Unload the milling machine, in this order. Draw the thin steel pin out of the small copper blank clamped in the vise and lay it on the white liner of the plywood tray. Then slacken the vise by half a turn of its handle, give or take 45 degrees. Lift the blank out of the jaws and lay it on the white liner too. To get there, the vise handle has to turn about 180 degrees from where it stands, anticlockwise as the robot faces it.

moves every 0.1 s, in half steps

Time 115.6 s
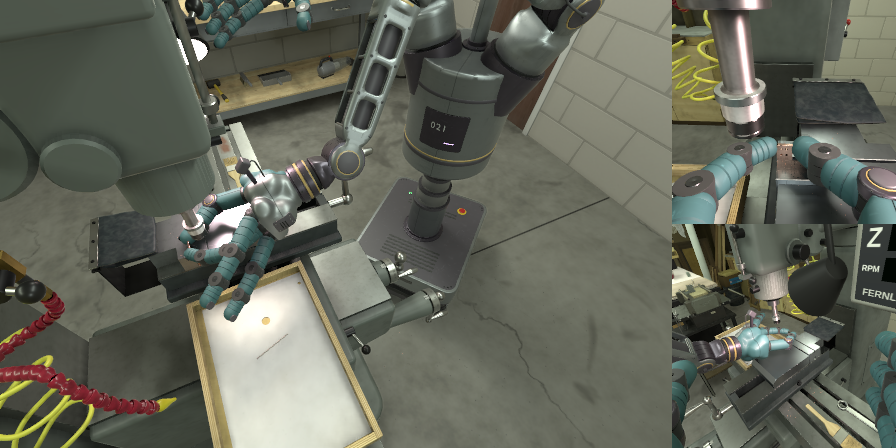C551 R448574462478527406404513526201t500381732i537616735m500616735r463616735e530460568 L421635351413527459457500590016t500525732i537336706m500480735r463336706e545530448

Lt500496498i500510508m500508496r500507506
Lt500495498i500510508m500507497r500510508
Lt500494498i500510508m500507498r500510508
Li500510507r500510508
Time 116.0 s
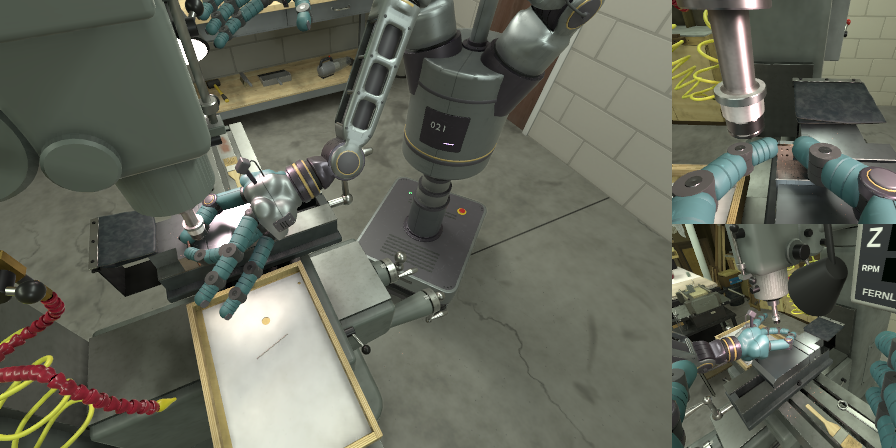C551 R448574462478527406404513526201t500381732i537616735m500616735r463616735e530460568 L421635351413527459457500590015t500524731i537346715m500481734r463346714e545530448

Li500510507r500510507
Li500511507r500511507
Li500511507r500511507
Li500511506r500511506
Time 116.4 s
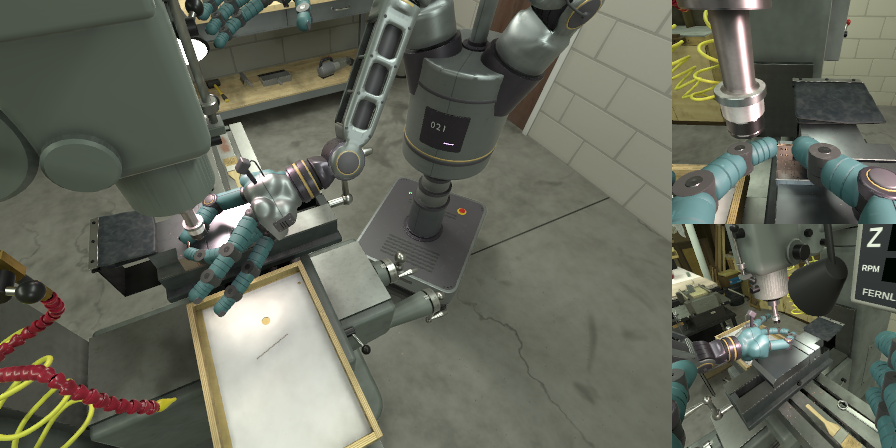C551 R448574462478527406404513526201t500381732i537616735m500616735r463616735e530460568 L421635351413527459457500590015t500524731i537359724m500481735r463359723e545530448

L502496502i500511506r500511506
Li500511506r500511506
Li500510505r500510505
hold
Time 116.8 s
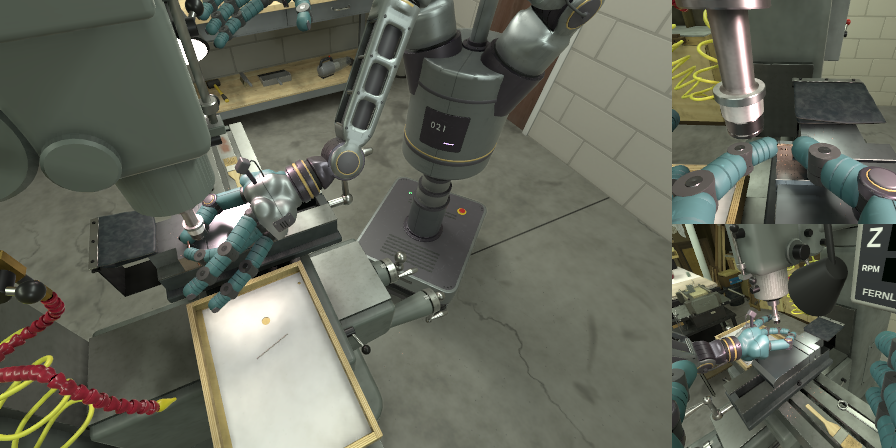C551 R448574462478527406404513526201t500381732i537616735m500616735r463616735e530460568 L421635351413527459457500590015t500524731i537373731m500481734r463372731e545530448

hold
L504492502
L504486502
L502480502
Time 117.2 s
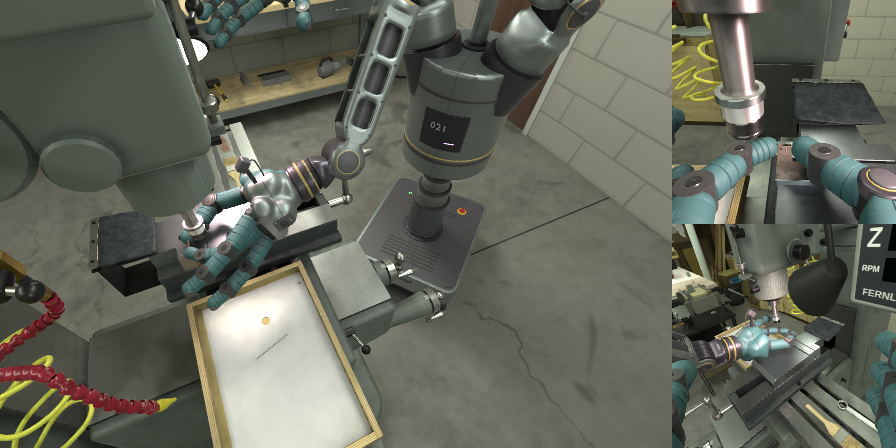C551 R448574462478527406404513526201t500381732i537616735m500616735r463616735e530460568 L421634351413527459457500590015t500524731i537376732m500481735r463375732e545530448

L502476502
L504474500
L506472495
L509474489
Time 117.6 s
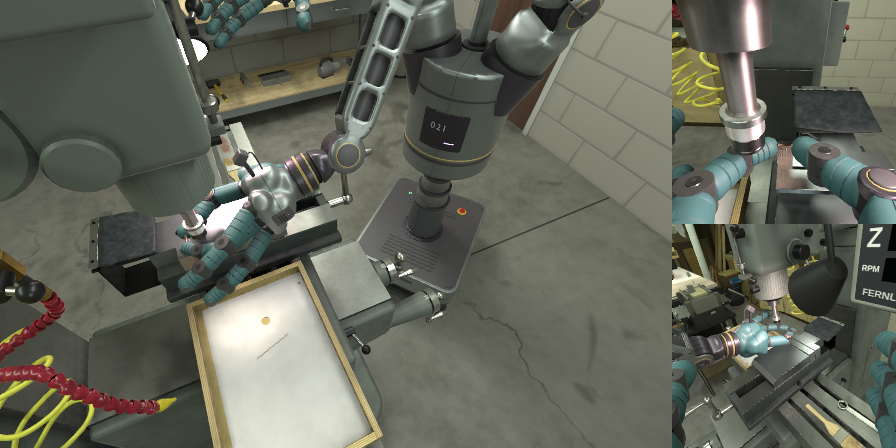C551 R448574462478527406404513526201t500381732i537616735m500616735r463616735e530460568 L421630351413527459457500590015t500524731i537376732m500481735r463375732e546526448

L511476487
L512482485
L510484483
L512488481
